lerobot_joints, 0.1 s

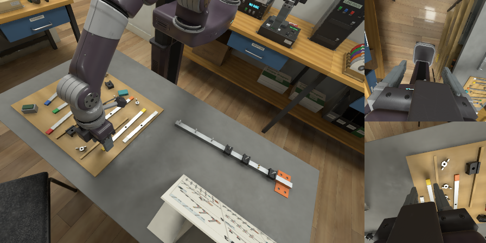R joints 85 58 16 61 1 44 3, 105 -702 70, 1 -1 -100, -100 -2 -1, 43. L joints -30 8 3 115 0 54 30, 348 25 322, 0 0 -100, 0 -100 0, 94. Torso joints 807. Base. Camera 393 -816 593, -21 54 -81, 82 56 16
{"right_j1.pos": 85.5, "right_j2.pos": 58.0, "right_j3.pos": 16.4, "right_j4.pos": 61.2, "right_j5.pos": 1.0, "right_j6.pos": 43.9, "right_j7.pos": 2.9, "right_grip.pos": 46, "left_j1.pos": -29.6, "left_j2.pos": 8.5, "left_j3.pos": 2.7, "left_j4.pos": 114.6, "left_j5.pos": -0.1, "left_j6.pos": 54.0, "left_j7.pos": 29.6, "left_grip.pos": 100, "t1.pos": 807.1, "forward.pos": 0.0, "left.pos": 0.0, "turn_left.pos": 0.0}

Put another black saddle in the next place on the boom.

{"right_j1.pos": 85.2, "right_j2.pos": 58.0, "right_j3.pos": 16.4, "right_j4.pos": 61.2, "right_j5.pos": 0.8, "right_j6.pos": 43.9, "right_j7.pos": 3.3, "right_grip.pos": 46, "left_j1.pos": -29.3, "left_j2.pos": 9.1, "left_j3.pos": 2.7, "left_j4.pos": 114.1, "left_j5.pos": 0.0, "left_j6.pos": 54.1, "left_j7.pos": 29.3, "left_grip.pos": 100, "t1.pos": 807.1, "forward.pos": -54.0, "left.pos": -8.2, "turn_left.pos": 0.4}
